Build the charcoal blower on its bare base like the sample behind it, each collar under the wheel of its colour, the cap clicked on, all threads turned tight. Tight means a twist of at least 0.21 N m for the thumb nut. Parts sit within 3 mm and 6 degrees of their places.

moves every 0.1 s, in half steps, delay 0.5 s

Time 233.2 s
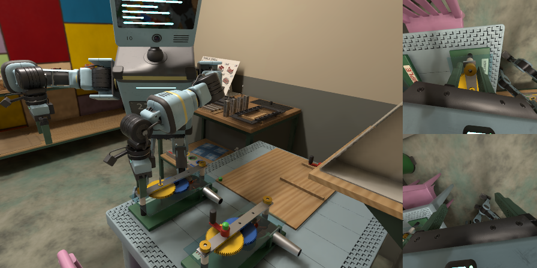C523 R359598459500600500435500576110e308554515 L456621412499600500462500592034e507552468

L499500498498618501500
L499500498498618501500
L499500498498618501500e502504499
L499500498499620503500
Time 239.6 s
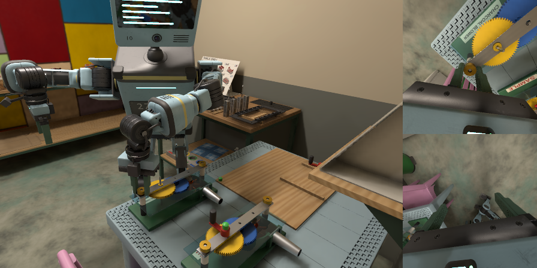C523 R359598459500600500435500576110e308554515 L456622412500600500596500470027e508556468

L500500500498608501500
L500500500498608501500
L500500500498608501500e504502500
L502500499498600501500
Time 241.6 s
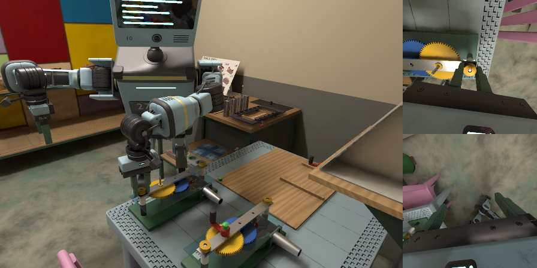C523 R359598459500600500435500576110e308554515 L456622413499600500414499448027e509559468

L500500500500532500500
L500500500500560500500e497498499
L500500500500544500500
L500500500500518500500
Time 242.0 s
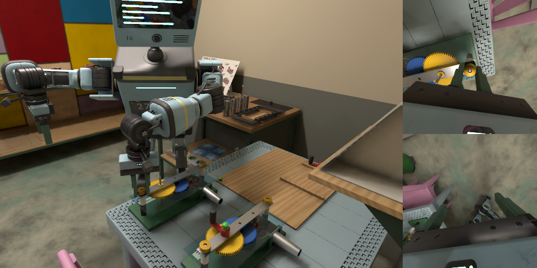C523 R359598459500600500435500576110e308554515 L456622412499600500404499473026e509560468

hold
hold
L500500500498536501500
L500500500498564501500
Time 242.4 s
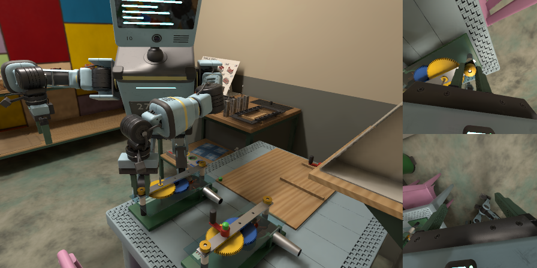C523 R359598459500600500435500576110e308555515 L456622412499600500400499498026e509560468

L501500502500548500500
L501500502500520500500
hold
hold
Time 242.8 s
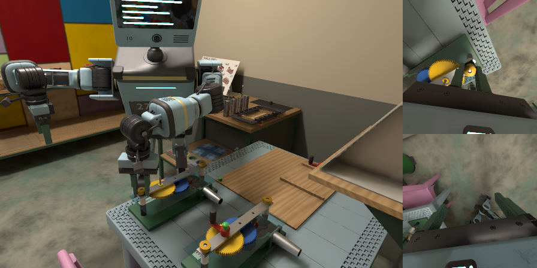C523 R359598459500600500435500576110e308555515 L456622412499600500400499504025e509560468

L500500500500502500512
hold
hold
hold
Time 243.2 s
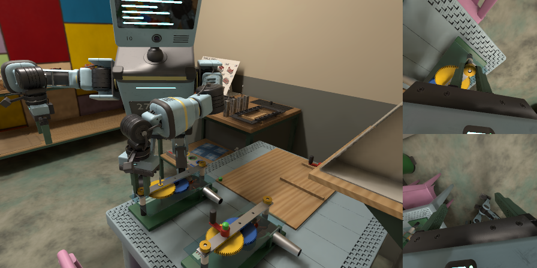C523 R359598459500600500435500576110e308555515 L456622412499600499405500531027e510560468

L500498500
L500486500
L506470504500498500500
L531458514500492500500e545468501
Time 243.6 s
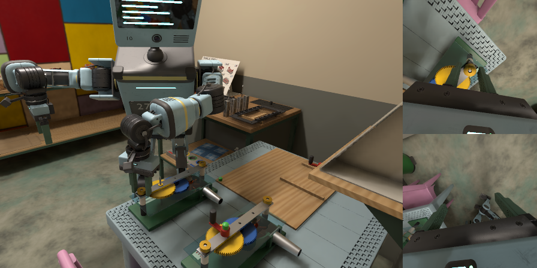C523 R359598459500600500435500576110e308555515 L456622412499600499405500531039e510560468

L561454527500486500500e579464503
L586468537500480500500e604472511
L596486544503478501500e614482522
L601500545503476501500e610488528
L602506547502476499500
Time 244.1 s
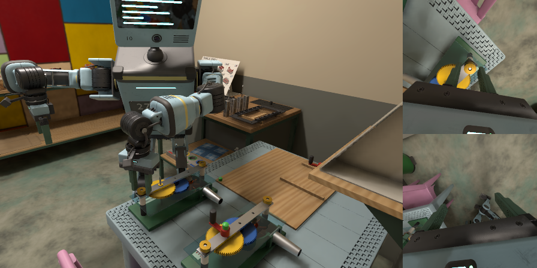C523 R359598459500600500435500576110e308555515 L456619413499600499405500531039e511559468

L602510547500476500500
L602512547502476499500
L599514546502478499500e589498553
L598514544502478499500
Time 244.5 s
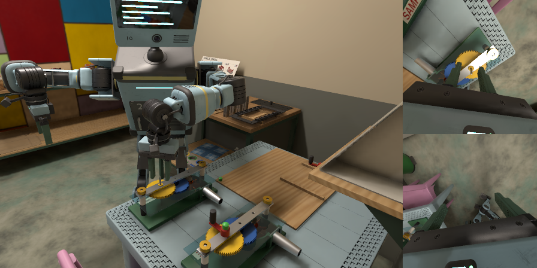C523 R359598459500600500435500576110e308555515 L473612420499600499402499518039e531553470

L601512545502476499500
L599512546500476500500
L598512544500478500500
L598512544502478499500e565502578
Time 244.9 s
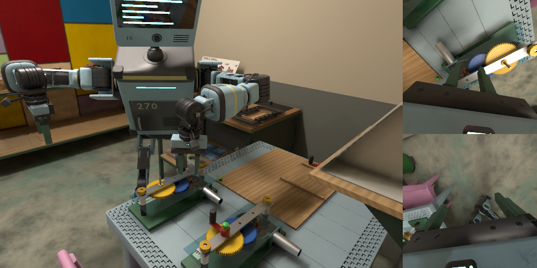C523 R359598459500600500435500576110e308554515 L495614430499600499400499500039e554553479

L599512546502476499500
L598512544500476500500
L601514545502476499500
L600512544502478499500
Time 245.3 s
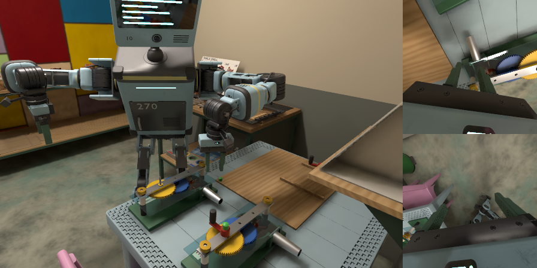C523 R359598459500600500435500576110e308555515 L517616440499600499402499482039e572554493

L599512546500478500500
L599512546500476500500
L598512544502476499500
L598512544501478497500
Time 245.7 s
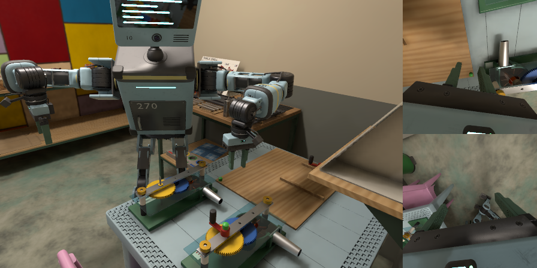C523 R359598459500600500435500576110e308554515 L538619450499600499406499465039e586556511

L601512545499478498500
L598512544500476500500
L598512544500476500500
L598512544500476500500
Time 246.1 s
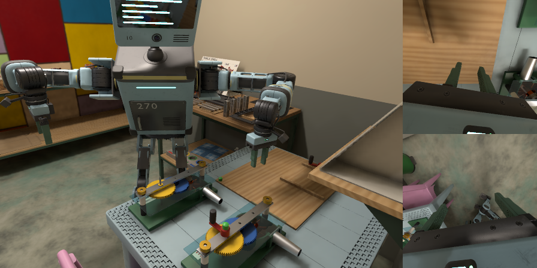C523 R359598459500600500435500576110e308554515 L560622460499600499414499449039e593559530

L601512545502476499500
L601512545501478497500e498508538
L601512545499478498500e497508532
L601512545500476500500e497506526
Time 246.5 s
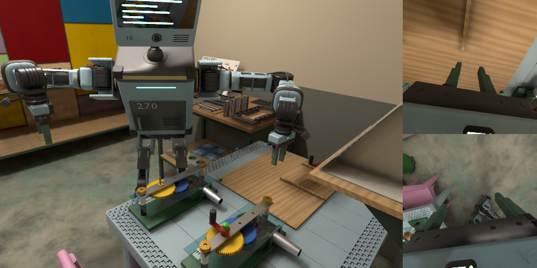C523 R359598459500600500435500576110e308554515 L582625470499600500424499435039e596561545

L599514546500476500500e499504516
L598516544499478498500e497504508
L595518542501478497500
L587522539502480499500
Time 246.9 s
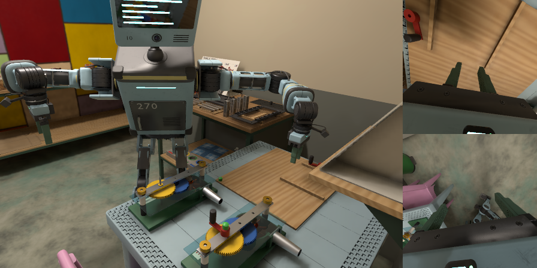C523 R359598459500600500435500576110e308555515 L604627479500600500437500423039e596562555

L562524528500486500500
L539520517499490498500
L517510508
hold
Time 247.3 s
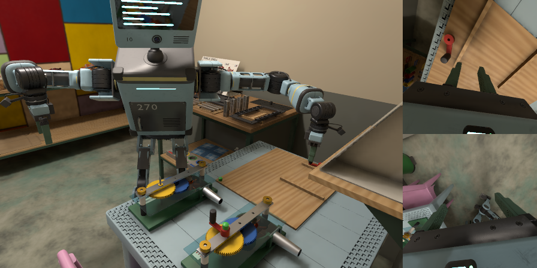C523 R359598459500600500435500576110e308555515 L625630489499600499451499413039e596563560

hold
hold
hold
L498512501
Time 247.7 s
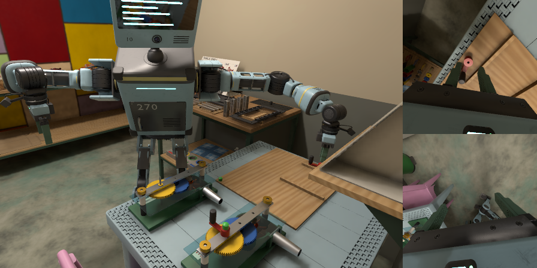C523 R359598459500600500435500576110e308555515 L640635496500600500462499408039e596563557

L496524502500498500500
L496530502
L498528501
L500524500
L500520500
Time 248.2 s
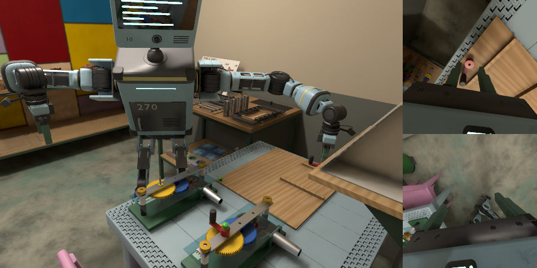C523 R359598459500600500435500576110e308555515 L640635496500600500462500407039e596563557

L501516502
L502510499
hold
hold
